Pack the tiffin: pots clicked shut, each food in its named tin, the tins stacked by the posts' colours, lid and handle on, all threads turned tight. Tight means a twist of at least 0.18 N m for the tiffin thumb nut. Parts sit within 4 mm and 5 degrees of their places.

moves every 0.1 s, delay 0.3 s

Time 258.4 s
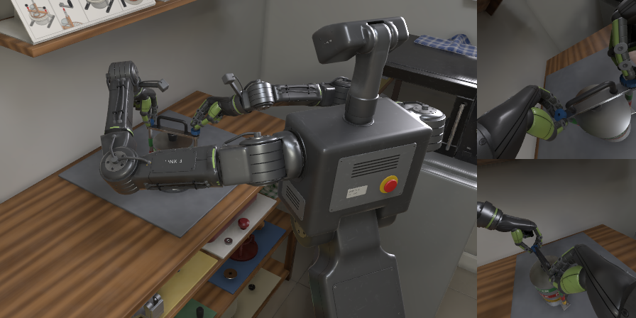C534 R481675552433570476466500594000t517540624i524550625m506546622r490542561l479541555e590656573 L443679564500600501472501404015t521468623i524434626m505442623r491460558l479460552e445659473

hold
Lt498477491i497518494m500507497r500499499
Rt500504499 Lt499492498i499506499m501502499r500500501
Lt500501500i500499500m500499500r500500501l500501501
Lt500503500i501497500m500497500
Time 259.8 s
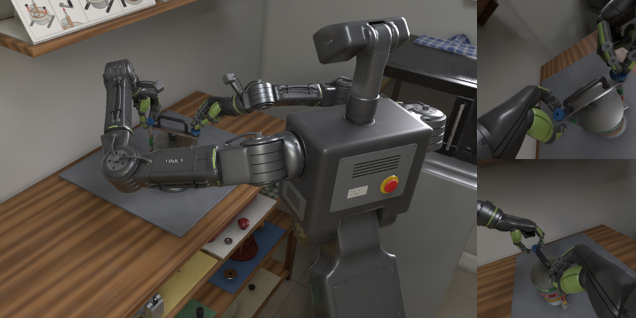C534 R481674552433570476466500594000t516541624i524550625m506547623r490542561l479541555e590656573 L444679564501600501466501406034t515476624i524429625m507426625r490460562l478461557e445659474

Li500502500m500501500r500500502
L503498501
L504498503500497500500l501500500
L504499503499478500500
L502499501499459500500t500495500i500505500m500505500
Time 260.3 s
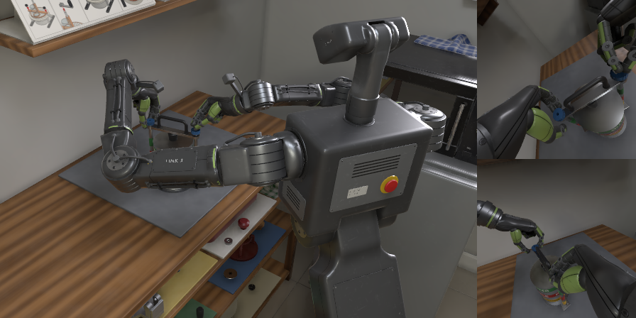C534 R481674552433570476466500594000t516541624i524550625m506547623r490542561l479541555e590656573 L444679564501600501466501406031t515476625i524430625m507430625r490460565l478461559e445659474

L501498499500450501500i500505500
L502498499501451500500t500495500i500505500m500505500
L502498500501469500500t500495500i500501500m500505500
L501499501501489500500t500495500m500501500
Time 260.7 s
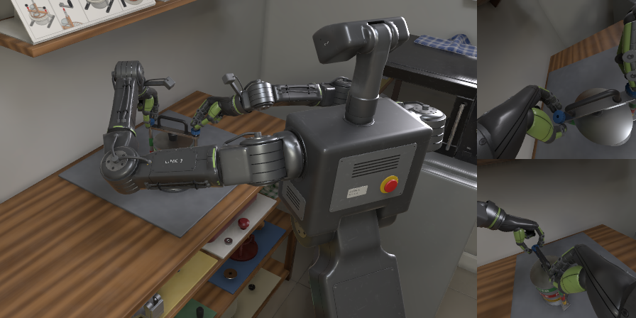C534 R481674552433570476466500594000t516541624i524550625m506547622r490542561l479541555e590656573 L445679565500600499506499400026t515474625i524433626m506432625r490460565l479461559e445659471

L500499500500498500500t501493498i499505499m500504498
L500499499500501500500t502480493i498511497m499509496r500499498l500500498
L501499500500507500500t503474489i498514495m499513494r500500497
L501499500500514500500t503475490m499512495l501500497
